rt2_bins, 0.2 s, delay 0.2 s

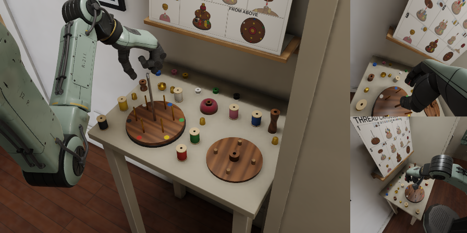R 489 242 188, 0 -1 -100, 97 -23 1, 40, tips 20 27 149, 30 85 150, 8 86 150, -14 48 80. Camera 41 -454 800, 44 56 -70, 73 -67 -8

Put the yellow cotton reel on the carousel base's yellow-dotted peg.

0 120 148 114 128 129 120 164 128 128 128 128 128 128 128 128 128 128 128 128
